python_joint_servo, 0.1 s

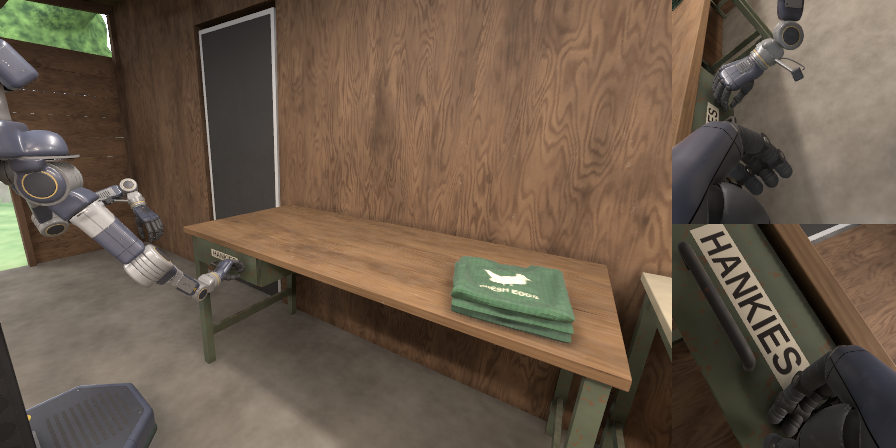R joints 31 37 -102 43 74 46 -41, 637 -116 671, 86 0 -51, 44 50 74, 6, tips 15 35 124, 21 58 125, 4 55 124, -12 55 120, -28 61 109. L joints 65 43 -63 91 75 -95 -66, 428 243 803, 0 0 -100, -18 98 0, 50, tips 15 -15 124, 21 -79 125, 4 -80 125, -13 -80 122, -27 -82 109. Torso joints 505. Base. Camera -84 -1232 1243, 75 60 -26, 63 -78 2
right.servo_j([0.546, 0.654, -1.789, 0.751, 1.296, 0.806, -0.713])
right.gripper.move(0.006)
right.move_thumb(0.015, 0.035, 0.124)
right.move_index(0.021, 0.058, 0.125)
right.move_middle(0.004, 0.055, 0.124)
right.move_ring(-0.012, 0.055, 0.120)
right.move_little(-0.028, 0.061, 0.109)
left.servo_j([1.132, 0.750, -1.108, 1.589, 1.316, -1.665, -1.154])
left.gripper.move(0.050)
left.move_thumb(0.015, -0.015, 0.124)
left.move_index(0.021, -0.079, 0.125)
left.move_middle(0.004, -0.080, 0.125)
left.move_ring(-0.013, -0.080, 0.122)
left.move_little(-0.027, -0.082, 0.109)
torso.move(0.505)
base.move(0.000, 0.000, 0.000)

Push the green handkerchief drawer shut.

right.servo_j([0.509, 0.684, -1.782, 0.698, 1.300, 0.786, -0.652])
right.gripper.move(0.013)
right.move_thumb(0.015, 0.035, 0.125)
right.move_index(0.021, 0.059, 0.125)
right.move_middle(0.003, 0.070, 0.130)
right.move_ring(-0.016, 0.077, 0.126)
left.servo_j([1.125, 0.753, -1.107, 1.580, 1.317, -1.662, -1.155])
left.gripper.move(0.052)
left.move_thumb(0.015, -0.013, 0.124)
left.move_index(0.021, -0.080, 0.126)
left.move_ring(-0.013, -0.081, 0.122)
left.move_little(-0.027, -0.083, 0.109)
base.move(0.000, 0.000, 0.001)
